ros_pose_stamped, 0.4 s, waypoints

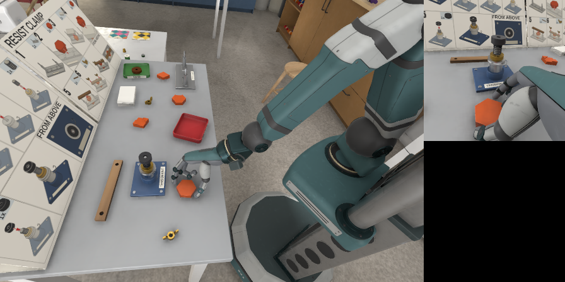R 260 466 18, -25 53 -81, 91 42 0, 38, tips 15 10 125, 15 82 126, 6 44 74. Base. Camera 26 618 539, 48 -45 -75, -58 -81 11
pose: {position: {x: 0.2599, y: 0.4662, z: 0.0181}, orientation: {x: -0.512, y: -0.802, z: -0.167, w: 0.260}}
gripper: {position: 0.0378}
thumb: {thumb_x: 0.0153, thumb_y: 0.0100, thumb_z: 0.1247}
index: {index_x: 0.0152, index_y: 0.0822, index_z: 0.1256}
middle: {middle_x: 0.0061, middle_y: 0.0435, middle_z: 0.0743}
base: {forward: 0.0000, left: 0.0000, turn_left: 0.000}

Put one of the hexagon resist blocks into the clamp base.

pose: {position: {x: 0.2601, y: 0.4661, z: 0.0157}, orientation: {x: -0.511, y: -0.802, z: -0.166, w: 0.261}}
gripper: {position: 0.0306}
thumb: {thumb_x: 0.0153, thumb_y: 0.0142, thumb_z: 0.1247}
index: {index_x: 0.0152, index_y: 0.0753, index_z: 0.1257}
middle: {middle_x: 0.0061, middle_y: 0.0435, middle_z: 0.0736}
base: {forward: -0.0001, left: 0.0000, turn_left: 0.001}
